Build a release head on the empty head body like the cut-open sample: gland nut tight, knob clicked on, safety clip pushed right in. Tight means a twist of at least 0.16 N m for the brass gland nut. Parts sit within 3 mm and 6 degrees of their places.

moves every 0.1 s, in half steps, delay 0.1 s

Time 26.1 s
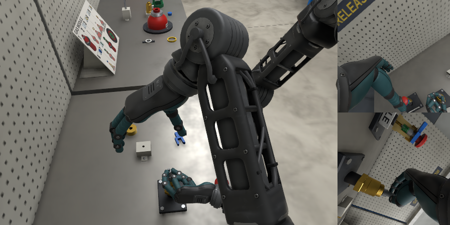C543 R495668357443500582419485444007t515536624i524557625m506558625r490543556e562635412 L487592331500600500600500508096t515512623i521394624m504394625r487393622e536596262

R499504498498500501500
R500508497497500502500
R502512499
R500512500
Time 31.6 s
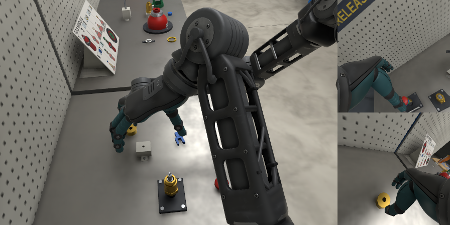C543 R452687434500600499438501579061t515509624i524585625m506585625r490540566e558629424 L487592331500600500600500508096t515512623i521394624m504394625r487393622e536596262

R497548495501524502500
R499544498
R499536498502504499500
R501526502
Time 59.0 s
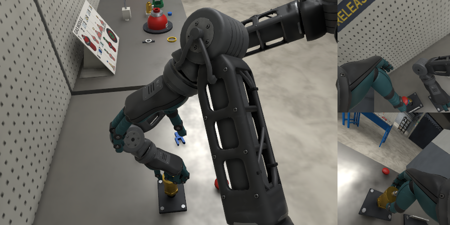C543 R494675359500600501595500469043t515516624i524574625m506574625r490541560e530600421 L487592331500600500600500508096t515512623i521394624m504394625r487393622e536596262

R499498498498606501500r500501497
R497498500498606501500
R498498501497606500500e552502588
R498498501497604500500m500494499r500501498
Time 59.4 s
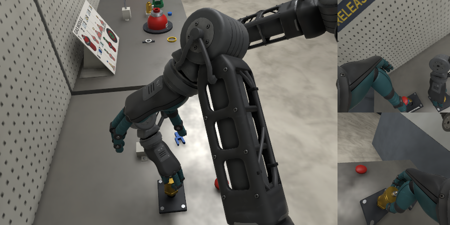C543 R494675359500600501545501411043t515516624i524574625m506574625r490542557e539602439 L487592331500600500600500508096t515512623i521394624m504394625r487393622e536596262

R497498500498594501500
R499498498498586501500
R500498500498582501500e540504540
R500498500497580500500e549530524
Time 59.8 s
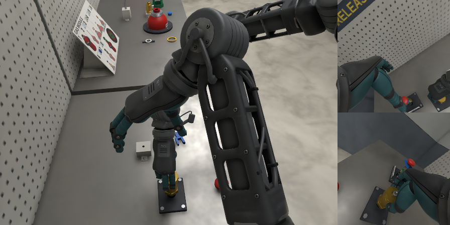C543 R494675359500600501481501402043t515516624i524574625m507574625r490542556e548601450 L487592331500600500600500508096t515512623i521394624m504394625r487393622e536596262

R500498497497582500500e565560508
R500498497498586501500e577586488
R500500500498590501500e577592470
R498500501500598500500t503514498r500501500
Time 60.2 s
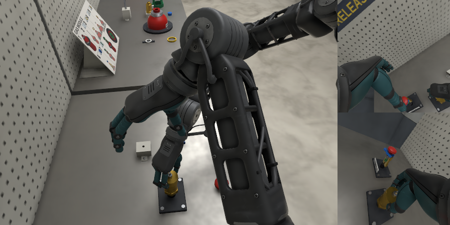C543 R494675358500600500427500432043t514516624i524574625m507574625r490542556e563617449 L487592331500600500600500508096t515512623i521394624m504394625r487393622e536596262

R498500501500604500500
R500500500500606500500
R500502500500606500500
R499502498502608499500
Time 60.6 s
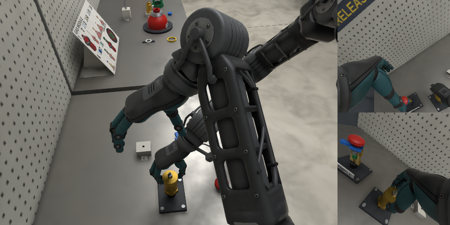C543 R494675359500600499400500502043t515515624i524574625m507573625r490543556e571632434 L487592331500600500600500508096t515512623i521394624m504394625r487393622e536596262

R500502497502608499500
R500502497502596499500e493528393
R500502497502578499500e483512417
R500502497502556499500
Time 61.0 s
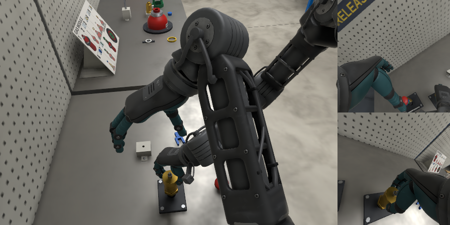C543 R493675359499600499424500566043t514515624i524573625m506573625r490543556e571638413 L487592331500600500600500508096t515512623i521394624m504394625r487393622e536596262

R500502497502534499500t503513499i499495499m499495499e485500464
R500502497502518499500t502506500i500498500m500498500
Rt500499500i500501500m501500500
R500502497500500497500t500498500i500503500m501503500
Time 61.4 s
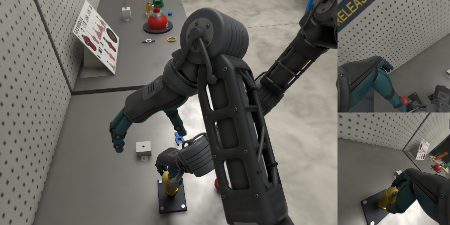C543 R493675359499600500437499578045t514514624i524574625m506574626r490543556e570639408 L487592331500600500600500508096t515512623i521394624m504394625r487393622e536596262

R500502497500494497500t500496500i500504500m500504500
R500500497502470499500t501493500i500509500m500510500r500499503
R500500500500440500500t501496500i500507500m500508500r500499505
R501500502500416500500t501500500m500505500r500499505
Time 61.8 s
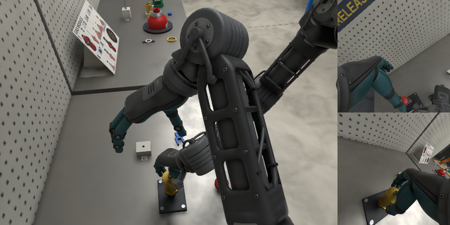C543 R493675358500600500421500562059t514508624i524582625m507583626r490542558e570638414 L487592331500600500600500508096t515512623i521394624m504394625r487393622e536596262

R501498502500400500500r500499505e502468611
R502498499500394500500r500499505
R500498500500392500500m500499500r500498504
R500498497500390500500e479432595
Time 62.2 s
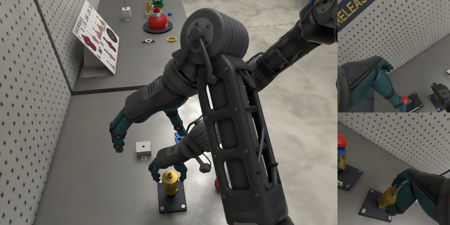C543 R494675358500600501400500491058t515510624i524583625m507584626r490541565e570630436 L487592331500600500600500508096t515512623i521394624m504394625r487393622e536596262

R500498500498392501500
R498498501497398500500
R500500500499406498500
R499498498497414500500
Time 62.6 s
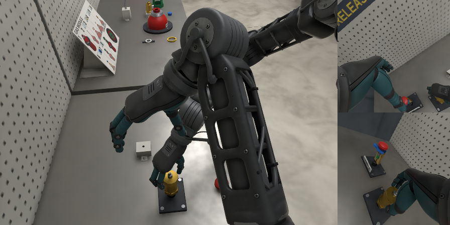C543 R494675358500600501434501425058t515510624i524583625m507583626r490540566e561615450 L487592331500600500600500508096t515512623i521394624m504394625r487393622e536596262

R499498498497418500500e450450508
R500498500500418500500e440448498
R498498501500416500500e441460483
R498500501500414500500
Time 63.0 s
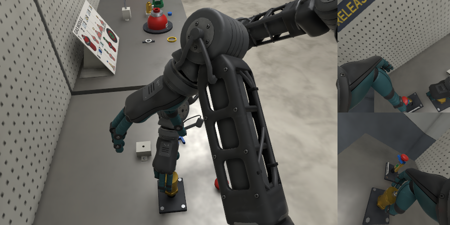C543 R494675359499600501488501401058t515510624i524583625m507583626r490540566e550605449 L487592331500600500600500508096t515512623i521394624m504394625r487393622e536596262

R500500497499410498500
R502500496500402497500
R502498499502396499500
R502500499501392502500e440488415
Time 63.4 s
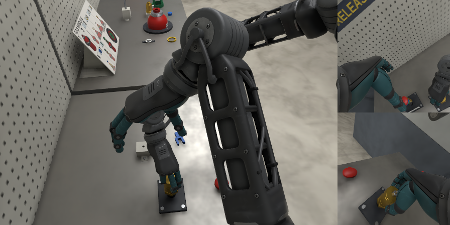C543 R494675359499600500556500417058t515510624i524583625m507583626r490540566e540605436 L487592331500600500600500508096t515512623i521394624m504394625r487393622e536596262

R502500499503392500500
R500500500503392500500
R500500500503392500500
R501500502503392500500e466476424
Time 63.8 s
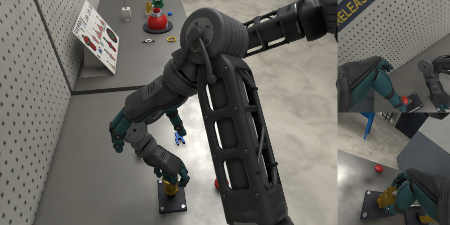C543 R494675359499600499598501482058t515510624i524583625m507583626r490540566e530602418 L487592331500600500600500508096t515512623i521394624m504394625r487393622e536596262

R500500503503398500500t500505500i500495500m500495500
R500500503503422500500
R501500502503450500500t500505500i500495500m500494500
R498500501503476500500t500504500i500495500m500494500
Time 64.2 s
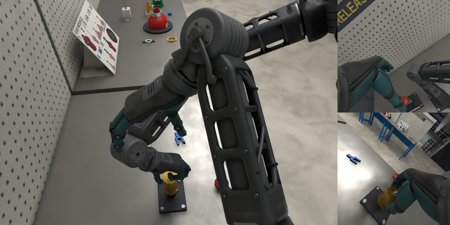C543 R494675359500600499592500539049t515514624i524578625m507578626r490540566e527599409 L487592331500600500600500508096t515512623i521394624m504394625r487393622e536596262

R498500501503492500500t500499500i500495500m500494500
R500500500i500495500m500499500
Rt500504500i500499500m500498499
R499500498500506500500t501510499i500497499m500496498r500501498
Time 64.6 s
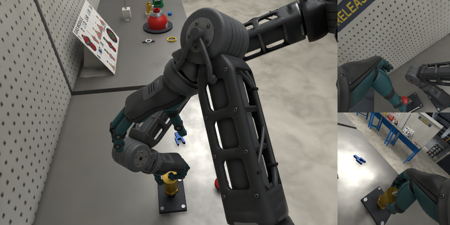C543 R494675360500600500591500542046t515514624i524575626m507575626r490540566e527599408 L487592331500600500600500508096t515512623i521394624m504394625r487393622e536596262

R499500498500524500500t501514498i499494499m499493498r500500497
R499500498500548500500r500500497
R499500498500576500500t501513498i499492498m500492498r500500497e515510538
R499500498498596501500r500500497
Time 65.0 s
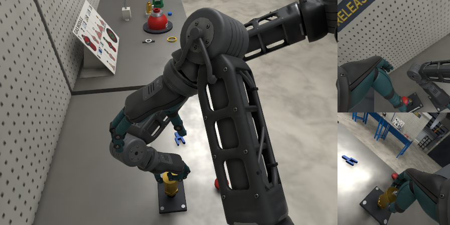C543 R494675359500600501600500510043t515517624i524575625m506575625r490540562e528600412 L487592331500600500600500508096t515512623i521394624m504394625r487393622e536596262

R499498498497604500500r500500497
R499498498499606498500i499492499r500501497e536516582
R497498500499606498500
R497498500498606501500
